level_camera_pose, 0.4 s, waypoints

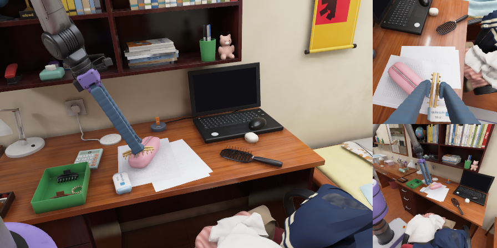R -223 482 856, 35 93 10, 29 0 -96, 27. Camera 621, -3 44 90, 100 7 0
R444621464535593510529500404027

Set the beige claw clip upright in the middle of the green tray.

R409621455531594515543500410026
